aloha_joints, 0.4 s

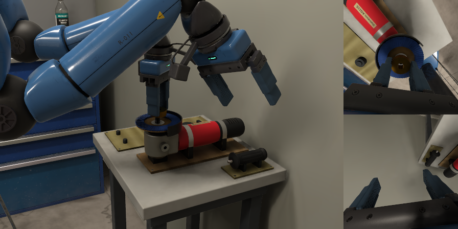R joints 9 7 122 0 -93 -30, 554 -289 246, 57 -8 -82, -27 92 -28, 94. L joints -30 22 88 0 -110 160, 495 -25 144, 0 0 -100, -77 -64 0, 39. Torso joints 841. Base. Camera 157 -781 449, 41 83 -36, 90 -44 2
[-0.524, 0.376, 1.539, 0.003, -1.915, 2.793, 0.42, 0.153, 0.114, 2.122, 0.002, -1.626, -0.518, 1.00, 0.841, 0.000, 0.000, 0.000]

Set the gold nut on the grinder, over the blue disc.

[-0.530, 0.359, 1.516, -0.006, -1.868, 2.796, 0.00, 0.154, 0.114, 2.122, 0.003, -1.625, -0.518, 1.00, 0.841, 0.000, 0.000, 0.000]
